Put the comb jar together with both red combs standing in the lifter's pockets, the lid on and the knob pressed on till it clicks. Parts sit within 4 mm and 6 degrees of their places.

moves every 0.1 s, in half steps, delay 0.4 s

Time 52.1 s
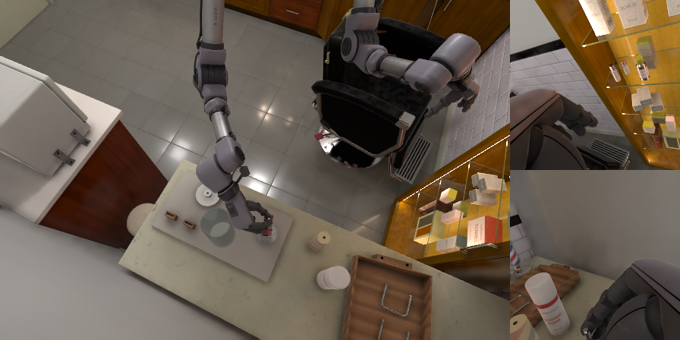C567 R511706298574567499498500400002t515536624i521553625m505553625r489540566l473538559e467675404 L640669369499599488404495472096t515512623i526395624m505394625r484394622l460398603e584666427

R489474495i500495498r500500497l500500498
R491470496r500501497l500500498
R488472497
R492474499r500501498l500501498
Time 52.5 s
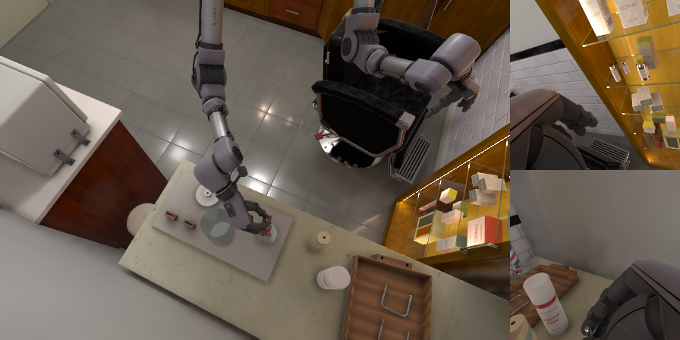C567 R509706297574567499498500400000t515538624i521554625m505553624r489540562l473538556e465675404 L640669369499599488404495472096t515512623i526395624m505394625r484394622l460398603e584666427

R496472498
R500474500r500501498l500501498
R498478499
R498486499
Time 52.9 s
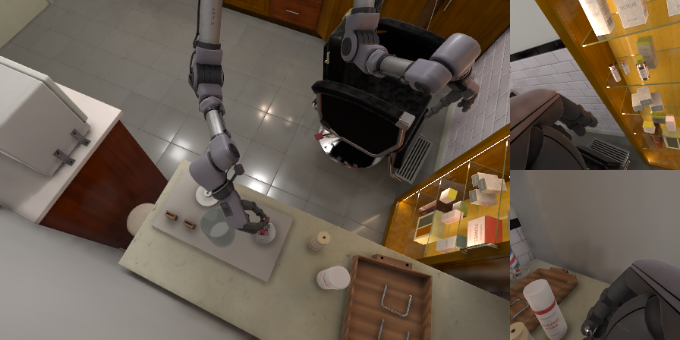C567 R507701297574567499498500400000t515538624i521553625m505552625r488541558l473538554e463674403 L640669369499599488404495472096t515512623i526395624m505394625r484394622l460398603e584666427

Rr500501499l500501499
hold
hold
R500490500
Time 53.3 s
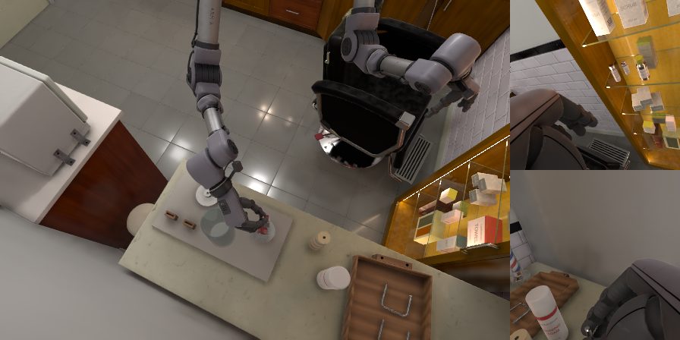C567 R506696297574567499498500400000t515538624i521553625m505552624r488542557l473539552e462674403 L640669369499599488404495472096t515512623i526395624m505394625r484394622l460398603e584666427

R497480501
R496466500499502497500
R493456501501504498500
R493440501500506500500
